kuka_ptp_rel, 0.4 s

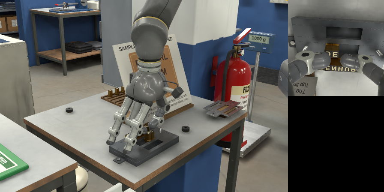R joints 5 32 5 124 -18 28 -54, 500 -20 49, 1 -3 -100, 58 81 -2, 14, tips 0 -21 159, 30 108 169, 0 17 161, -30 109 169. Torso joints 791. Base. Camera 418 760 446, 11 -93 -35, -99 -12 1

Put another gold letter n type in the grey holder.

PTP_REL {A1 0.52, A2 2.54, A3 0.72, A4 -10.40, A5 0.25, A6 10.65, A7 -5.76}
GRIP(13.2)
SET_index({index_x 0.0, index_y 12.5, index_z -9.3})
SET_middle({middle_x 0.0, middle_y -0.8, middle_z -1.0})
SET_ring({ring_x 0.0, ring_y 11.2, ring_z -8.2})
SET_torso({t1 1.3})
